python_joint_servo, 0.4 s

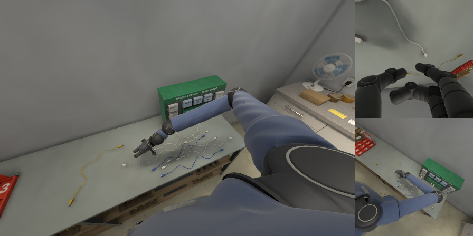R joints 65 39 -105 116 -20 -29 18, 621 70 121, 30 61 -73, -57 73 38, 0, tips 0 -28 170, 15 13 178, -15 -25 119. Torso joints 931. Base. Head -24 47. Camera 130 -39 927, 62 -27 -73, -40 -92 0
arm.servo_j([1.132, 0.682, -1.829, 2.032, -0.356, -0.510, 0.317])
arm.gripper.move(0.000)
arm.move_thumb(0.000, -0.028, 0.170)
arm.move_index(0.015, 0.013, 0.178)
arm.move_middle(-0.015, -0.025, 0.119)
torso.move(0.931)
base.move(0.000, 0.000, 0.000)
head.move(-0.412, 0.819)

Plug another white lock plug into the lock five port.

arm.servo_j([1.112, 0.515, -1.840, 1.916, -0.374, -0.478, 0.257])
arm.move_thumb(0.000, -0.029, 0.170)
